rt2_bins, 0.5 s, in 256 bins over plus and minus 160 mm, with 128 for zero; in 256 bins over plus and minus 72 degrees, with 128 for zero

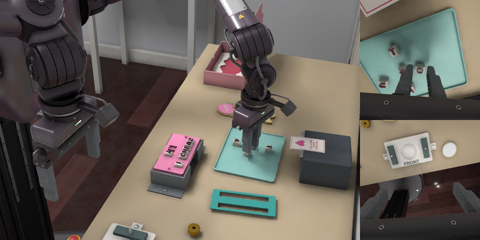R 363 -255 251, 0 0 -100, 0 -100 0, 110. L 537 208 41, 0 0 -100, -29 -96 0, 23. Base. Camera 796 -746 795, -35 74 -57, 90 43 0

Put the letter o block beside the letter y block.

0 128 128 128 128 128 128 0 128 127 119 128 128 129 203 128 128 128
